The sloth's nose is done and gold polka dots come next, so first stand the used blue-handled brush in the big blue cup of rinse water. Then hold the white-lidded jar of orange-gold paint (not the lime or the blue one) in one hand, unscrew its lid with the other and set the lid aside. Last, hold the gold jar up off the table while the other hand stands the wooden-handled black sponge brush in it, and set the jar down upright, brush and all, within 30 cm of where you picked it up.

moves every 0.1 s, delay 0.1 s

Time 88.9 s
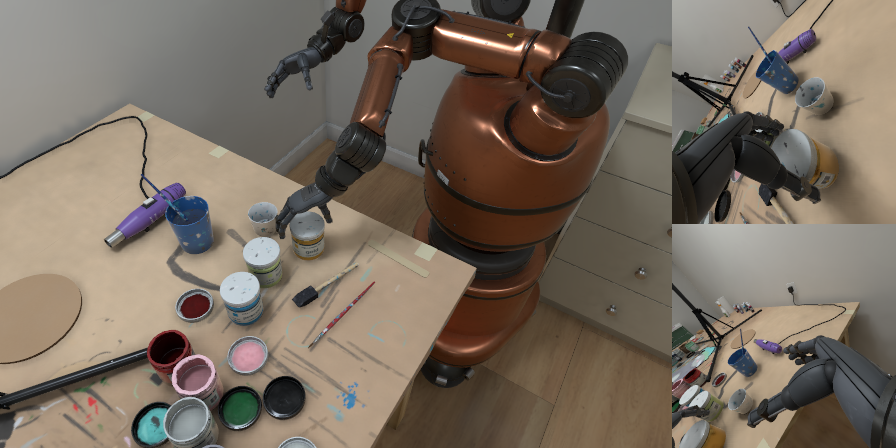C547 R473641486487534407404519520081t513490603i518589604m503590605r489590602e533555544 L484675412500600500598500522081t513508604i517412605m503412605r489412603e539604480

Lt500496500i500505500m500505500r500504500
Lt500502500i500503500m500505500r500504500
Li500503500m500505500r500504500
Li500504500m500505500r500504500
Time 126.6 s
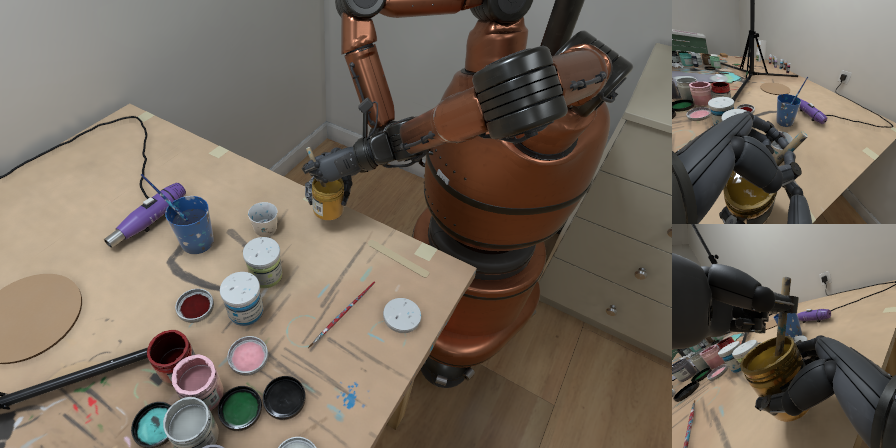C547 R495674430482530406402500519057t513504604i517573605m503575605r489576602e512601507 L487657439443555561572496570001t515473590i516455591m505462553r491464547e557580380

L498502503
L501499500
hold
hold
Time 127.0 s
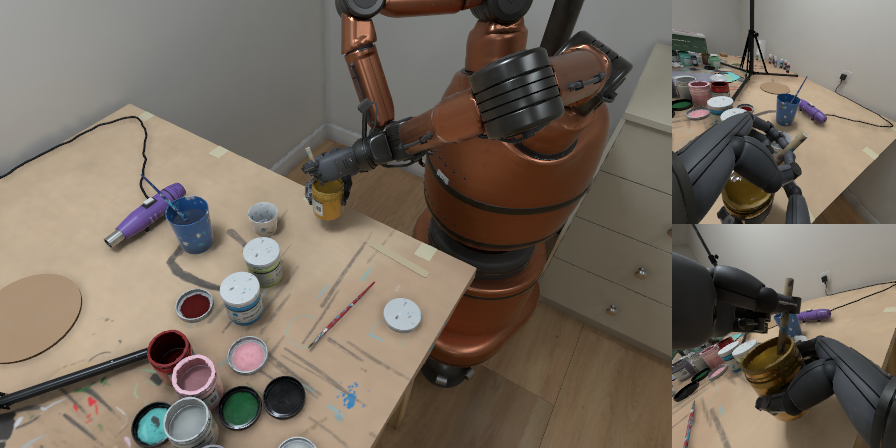C547 R495674430482530406402500519057t513504604i517573605m503575605r489576602e512601507 L487657439443555561572496570001t515473590i516455591m505462553r491464547e557580380

L500500500
hold
hold
hold
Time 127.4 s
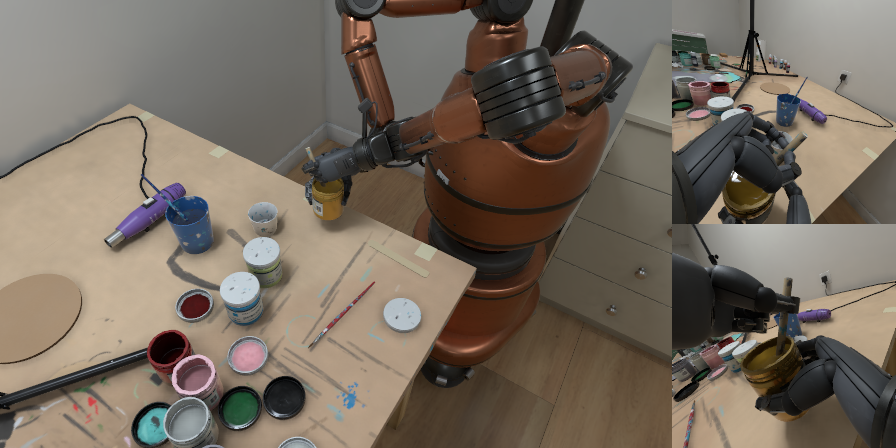C547 R495674430482530406402500519057t513504604i517573605m503575605r489576602e512601507 L486657439443555561572496570001t515473590i516455591m505462553r491464547e557580380

L500500500
hold
L501500500
L501500500
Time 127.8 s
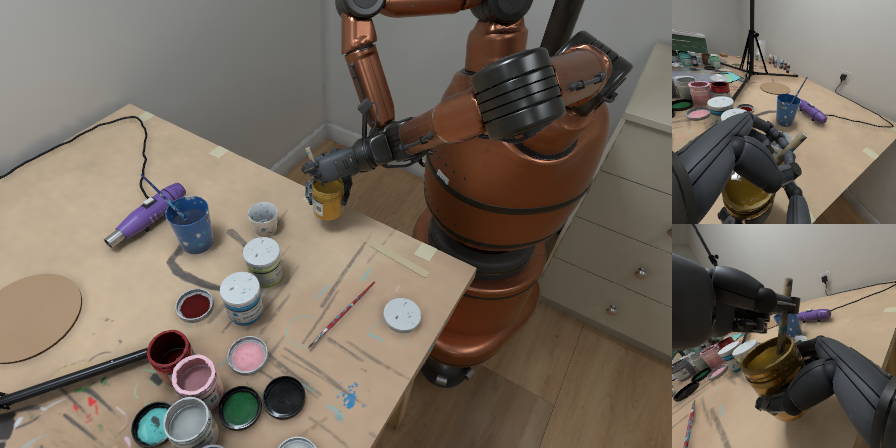C547 R495674430482530406402500519057t513504604i517573605m503575605r489576602e512601507 L486657439443555561572496570001t515473590i516455591m505462553r491464547e557580380

hold
hold
Lt502495498i501505497
Lt501496499i500504498
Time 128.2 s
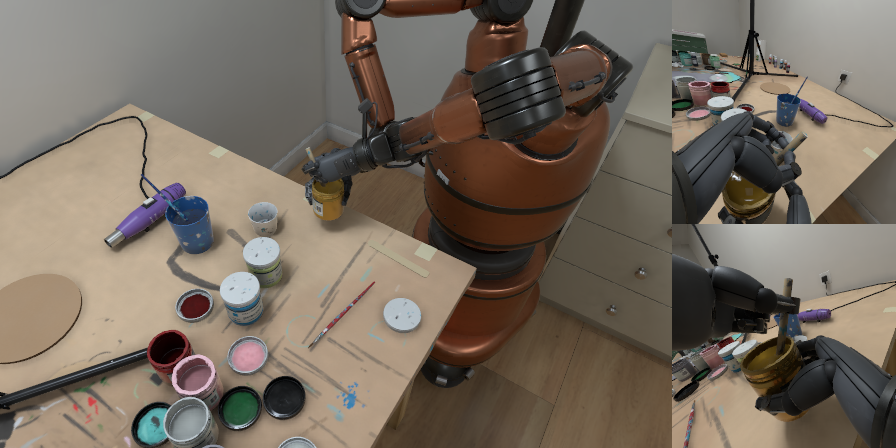C547 R495674430482530406402500519057t513504604i517573605m503575605r489576602e512601507 L486657439443555561572496570001t515473590i516455591m505462553r491464547e556580380

Lt501497499
Li500503498m500500501
Lr500501501
Lt500497499i500502499m500500502
